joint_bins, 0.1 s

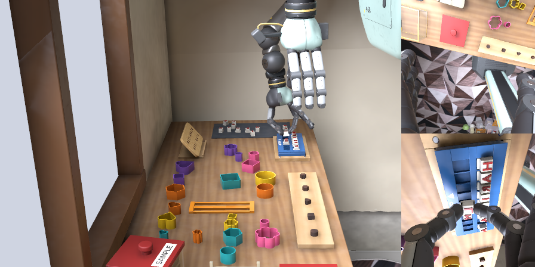R joints 57 82 -98 114 -55 -5 -54, 288 -378 64, -12 22 -97, -97 16 16, 11, tips 0 -15 145, 23 90 139, 0 14 146, -23 86 141. L joints -14 135 16 125 -60 32 -124, 417 356 409, 0 0 -100, 0 -100 0, 126, tips 0 76 145, 23 -74 147, 0 -74 147, -23 -74 147. Torso joints 802. Base. Camera 688 1465 726, -6 -94 -33, -100 8 -5

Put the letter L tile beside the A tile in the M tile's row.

126 126 127 126 130 128 127 0 128 128 128 128 128 128 128 128 128 128 128 128 128 128 128 128 128 128 128 255 128 128 128 128 128 128 128 128 128 128 128 128 128 128 128 128
